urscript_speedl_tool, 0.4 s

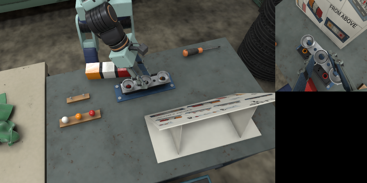R 4 582 396, 40 91 -9, -24 1 -97, 46. Camera 720, -3 86 50, 100 4 0

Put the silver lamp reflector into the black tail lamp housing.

speedl(in_tool([-0.035, -0.081, 0.009, 0.00, 0.00, 0.00]), a=5)
rq_move(188)
